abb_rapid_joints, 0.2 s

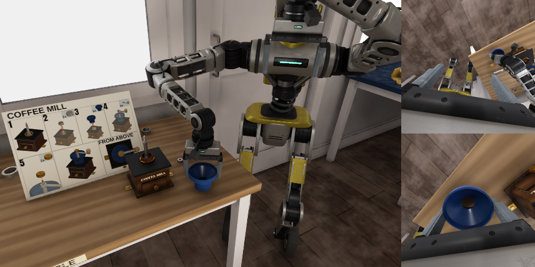R joints 75 57 -94 108 -103 78 43, 406 -251 66, 0 0 -100, 16 -99 0, 99. L joints 116 3 -73 69 110 -115 75, 403 -26 442, 0 0 -100, 0 -100 0, 110. Torso joints 394. Base. Camera 1094 -90 637, -84 -20 -50, -24 97 0
T_ROB_R: MoveAbsJ [75.5,57.3,-93.7,108.5,-102.6,77.6,43.3], vmax, fine, tool0;
T_ROB_R: g_MoveTo 98.5;
T_ROB_L: MoveAbsJ [115.8,2.8,-72.9,69.1,109.6,-115.0,74.6], vmax, fine, tool0;
T_ROB_L: g_MoveTo 110.0;
Set_torso [393.9];
Set_base [0.0,0.0,0.0];

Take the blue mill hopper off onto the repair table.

T_ROB_R: MoveAbsJ [74.4,57.1,-94.1,108.2,-104.0,76.4,44.1], vmax, fine, tool0;
T_ROB_R: g_MoveTo 88.6;
Set_base [-0.1,0.0,0.0];
